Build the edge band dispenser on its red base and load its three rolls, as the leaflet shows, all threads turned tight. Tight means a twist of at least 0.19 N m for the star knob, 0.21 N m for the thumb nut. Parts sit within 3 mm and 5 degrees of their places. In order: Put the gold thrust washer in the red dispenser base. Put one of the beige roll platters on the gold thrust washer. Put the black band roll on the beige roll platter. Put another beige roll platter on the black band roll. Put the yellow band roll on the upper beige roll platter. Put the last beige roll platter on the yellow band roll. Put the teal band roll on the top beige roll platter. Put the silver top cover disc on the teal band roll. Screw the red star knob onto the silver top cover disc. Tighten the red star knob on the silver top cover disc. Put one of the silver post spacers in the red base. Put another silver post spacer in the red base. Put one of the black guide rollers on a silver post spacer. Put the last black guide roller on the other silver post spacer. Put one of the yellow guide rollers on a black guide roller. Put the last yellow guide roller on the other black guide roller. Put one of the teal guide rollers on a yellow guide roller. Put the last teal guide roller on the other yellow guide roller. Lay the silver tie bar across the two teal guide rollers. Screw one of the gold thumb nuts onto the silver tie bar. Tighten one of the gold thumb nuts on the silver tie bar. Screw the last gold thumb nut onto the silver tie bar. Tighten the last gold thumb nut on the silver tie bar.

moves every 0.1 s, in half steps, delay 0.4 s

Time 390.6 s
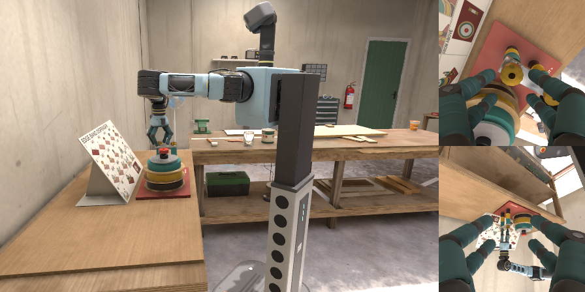C515 R530540651454574451573500431046t519469631i519531631m481530631r481469631e620507637 L428581563500600500564500577040t519528631i519472631m481472631r481528631e438509489

L493500516500366500500
L491498515500368502500e502494524
L487498513500368502500
L485498511500368502500
L482500507500366500500
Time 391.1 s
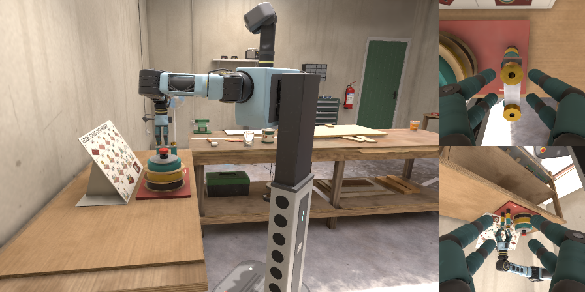C515 R530540651454574451573500431046t519469631i519531631m481530631r481469631e620507637 L429581567500600500468500595040t519528631i519472631m481472631r481528631e439509493

L480500503500366500500
L480500497500368500500
L480500493500368500500
L481498489500368500500e500496502
L483498485500370502500e500492498
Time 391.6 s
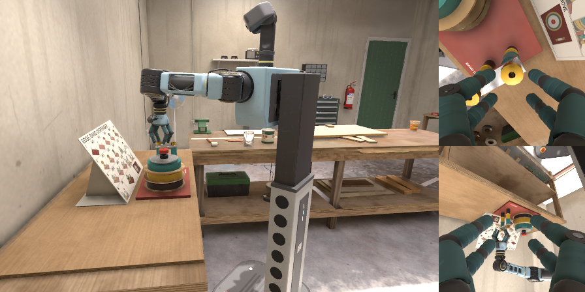C515 R530540651454574451573500431046t519469631i519531631m481530631r481469631e620507637 L426581570500600500402500522040t519528631i519472631m481472631r481528631e439509497

L487498483500380502500
L491500485500396500500
L495498488502432500500
L497498492500466500500
hold
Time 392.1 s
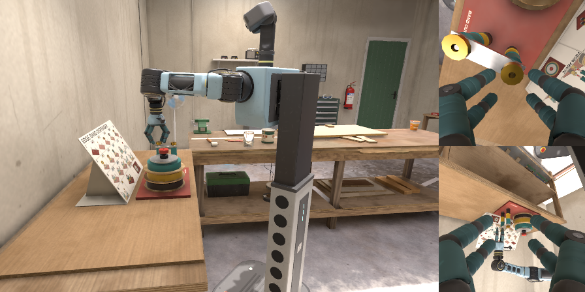C515 R530540651454574451573500431046t519469631i519531631m481530631r481469631e620507637 L421581569500600499429499429040t519528631i519472631m481472631r481528631e439508496

hold
hold
L500500498502502500500t500494500i500506500m500506500r500494500
L502500498502506500500t500488500i500512500m500512500r500488500
L502500498500508500500t500488500m500512500
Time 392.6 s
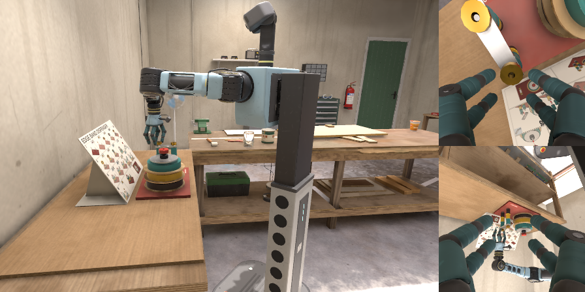C515 R530540651454574451573500431046t519469631i519531631m481530631r481469631e620507637 L420581567500600499462499407040t519528631i519472631m481472631r481528631e439508495

L502498500500512500500t500497499i500504499m500505499r500496499
L504500504500532500500t500488495i500519492m500518492r500482492
L506500506500560500500t500477488i500536480m500532481r500467481
L511498509500592500500t500470483i500544470m500538472r500461472
L515498509500614500500m500527480r500472480
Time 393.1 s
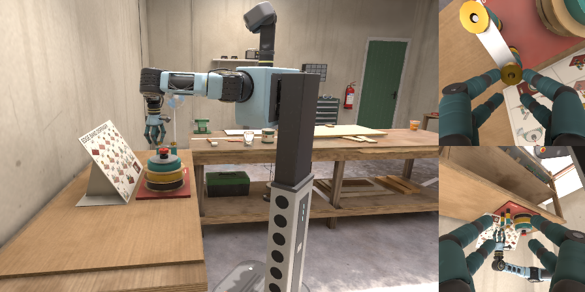C515 R530540651454574451573500431046t519469631i519531631m481530631r481469631e620507637 L420581568500600499458499409024t519519631i519479631m481483631r481518631e439508495

L519498509502626500500t500470483i500544469m500529479r500472479
L522498505500630500500
L522498501500632500500e500498504
L524498496500634500500e500496500
L524498492500634500500e500496496
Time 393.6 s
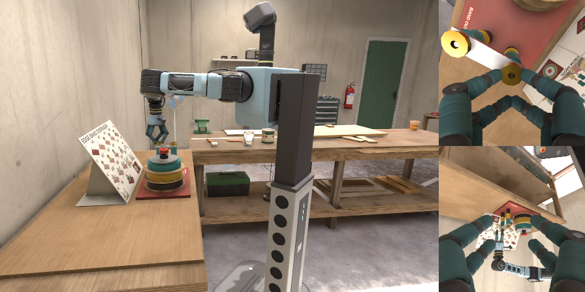C515 R530540651454574451573500431046t519469631i519531631m481530631r481469631e620507637 L422581570500600500410500456020t519517630i519482630m481495625r481505625e439509497

L521498487500632500500
L519498483500632500500
L515498481500632500500
L511498477500632500500
L506498476502632500500
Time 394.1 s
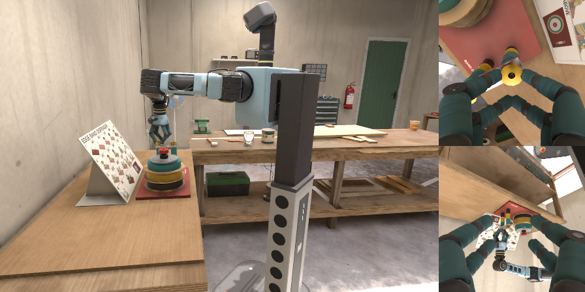C515 R530540651454574451573500431046t519469631i519531631m481530631r481469631e620507637 L427581570500600500416500554020t519517630i519482630m481496626r481505626e439509496

L502498476500632500500
L498498476500634500500e501496480
L494498476500634500500e499498486
L491498479500634500500e501498484
L487498481500632500500e499502490
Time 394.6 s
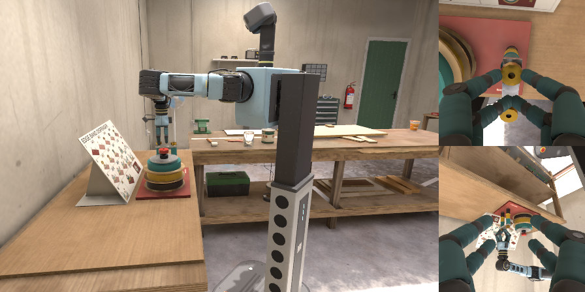C515 R530540651454574451573500431046t519469631i519531631m481530631r481469631e620507637 L429581566500600500501500600020t519517630i519482630m481496626r481505626e439510491

L483498483500632500500e500504494
L481498487500632498500e500502498
L479498491502634500500
L478498497502634500500
L478498501502632500500
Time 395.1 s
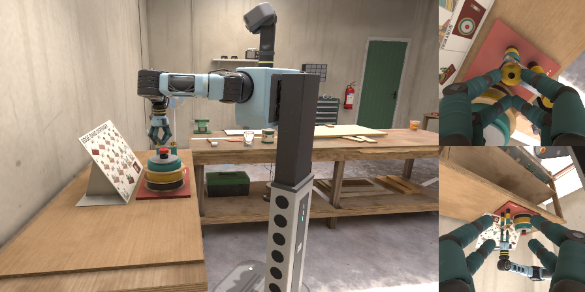C515 R530540651454574451573500431046t519469631i519531631m481530631r481469631e620507637 L427581562500600500586500551020t519517630i519482630m481496626r481505626e438510488

L480498505500632500500
L483498509500630500500
L487498511500622500500e499498520
Re498506502 L491498511500604500500
L494498506500568500500
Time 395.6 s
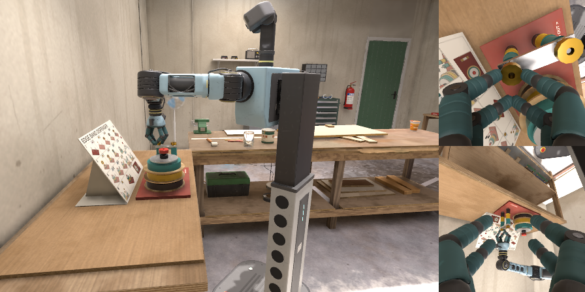C515 R530540651454574451573500431046t519469631i519531631m481530631r481469631e620507637 L422581562500600500589499454020t519517630i519482630m481496626r481505626e438511488

L498498502500534500500
hold
hold
hold
L502498498500498500500t499477489i501536479m500522484r500477485
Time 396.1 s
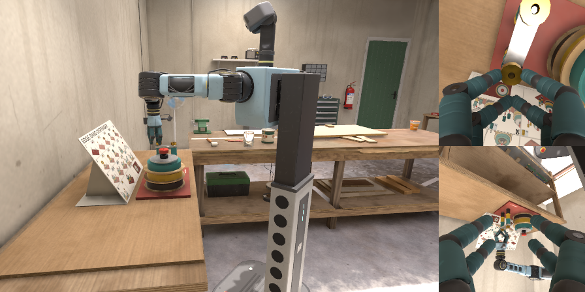C515 R530540651454574451573500431046t519469631i519531631m481530631r481469631e620507637 L420581564500600499539499408020t519517630i519482630m481496626r481505626e438511491

L502498498500494500500t500492497i500514495m500508496r500492496
L502498498500492500500t500501500i500499500m500499500r500501500
L502498496500488500500t500503500i500497500m500497500r500503500
L503498492500468500500t500504500i500495500m500496500r500504500
L505498490500440500500t500509500i500491500m500485503r500514503
L511498487500410500500t500509501i500493500m500483504r500516504e501494490
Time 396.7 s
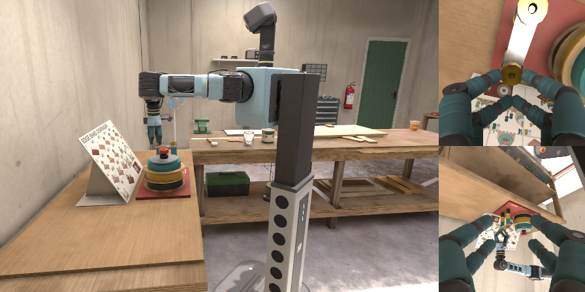C515 R530540651454574451573500431046t519469631i519531631m481530631r481469631e620507637 L420581564500600499541499409022t519519630i519481630m481494626r481506626e438511491

L515500485500386500500t500504501m500484504r500515504e501492486
L519500485500374500500i500499500m500490502r500510502e499494490
L519500489502368500500m500494501e499498492
L522498495502368500500e500498496
L522500499500366500500e500500500
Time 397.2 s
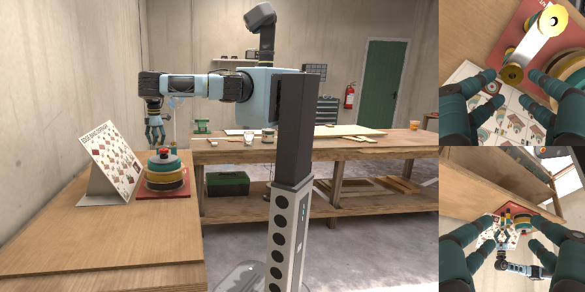C515 R530540651454574451573500431046t519469631i519531631m481530631r481469631e620507637 L422581562500600499579499439041t519529631i519472631m481478630r481522630e438510489

L522498503500366500500e500496504
L520498507500366500500
L517498511500368500500r500501500
L515500513500368500500
L511500515500368500500
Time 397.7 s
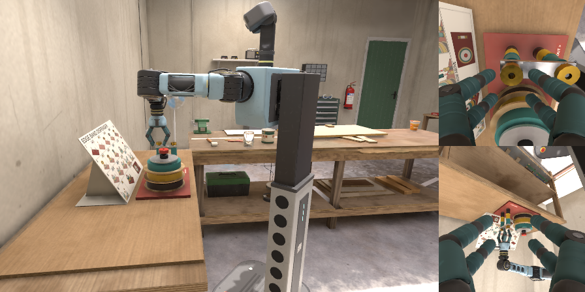C515 R530540651454574451573500431046t519469631i519531631m481530631r481469631e620507637 L426581561500600500593500536040t519528631i519472631m481473631r481527631e438509487

L507500518500366500500
L503498518500366500500e501494520
L499498518500366500500
L495498516500368500500
L491500515500368502500
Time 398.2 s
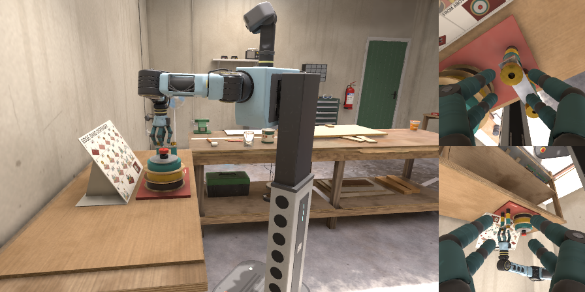C515 R530540651454574451573500431046t519469631i519531631m481530631r481469631e620507637 L429581565500600500518500598040t519528631i519472631m481473631r481528631e438510490

L487500513500368502500
L483500511500368500500
L480498507500368500500
L480498501500366500500e501498514
L480498497500366502500e501496510
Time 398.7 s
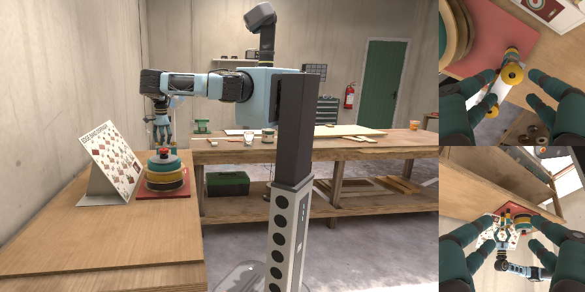C515 R530540651454574451573500431046t519469631i519531631m481530631r481469631e620507637 L428581569500600500426500567040t519528631i519472631m481473631r481528631e439509495

L482500493500368502500e500496506
L481500489500368502500e500498502
L483498487502370500500e500496496
L487498485502378500500
L491500485500396500500
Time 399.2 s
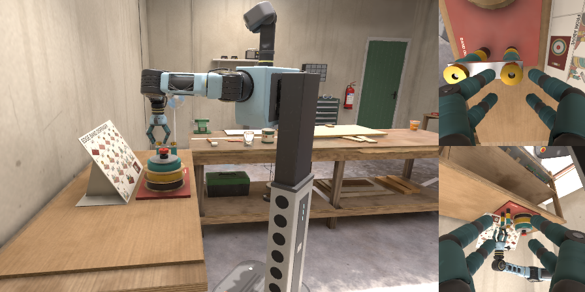C515 R530540651454574451573500431046t519469631i519531631m481530631r481469631e620507637 L423581570500600499404499472040t519528631i519472631m481473631r481528631e439509497

L495498488500432500500
L497498492
L500498496500490500500
hold
hold
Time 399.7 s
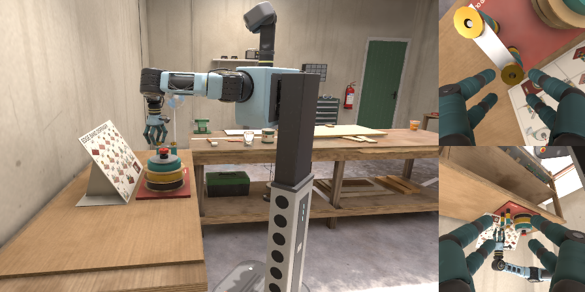C515 R530540651454574451573500431046t519469631i519531631m481530631r481469631e620507637 L420581568500600499458499409040t519528631i519472631m481473631r481528631e439508496

L502500498500502500500t499494500i500505500m500505500r500495500
L502500498500506500500t499488500i500511500m500511500r500489500
L502500498500508500500t500488500i500511500m500511500
L500498498500512500500t500495500i500510500m500507500r500490500
L502498502502532500500t500501499i500499500m500505500r500496500
L506500506502558500500t500499499i500501499m500501500
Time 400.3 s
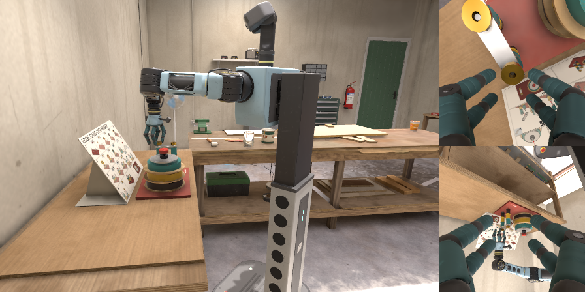C515 R530540651454574451573500431046t519469631i519531631m481530631r481469631e620507637 L420581568500600499462499408034t519525631i519474631m481475631r481526631e439508496

L511500509500590500500t500485495i500520493m500517493r500485494
L515500509500614500500t500473488i500537481m500532481r500468482
L519500509500628500500t500466481i500546468m500540470r500461470
L522500505500632500500m500530475r500470475
L524498500500632500500m500530476r500470476e500498504
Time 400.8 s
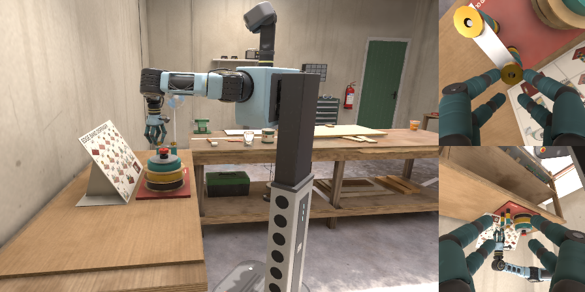C515 R530540651454574451573500431046t519469631i519531631m481530631r481469631e620507637 L421581569500600500440500420025t519520631i519479631m481485631r481515630e439509496

L524498496500632500500e500496498
L524498492500634500500e500498494
L521498489502634500500e499500486
L519498483502632500500
L517498481500632500500
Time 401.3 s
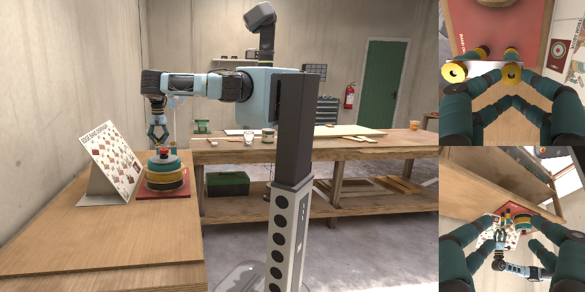C515 R530540651454574451573500431046t519469631i519531631m481530631r481469631e620507637 L425581570500600500400500505020t519517630i519481631m481496626r481505626e439509497

L513498477500632500500
L508498475500632500500
L502498476500632500500
L498498474500632500500e499500486
L494498476500634500500e501496482
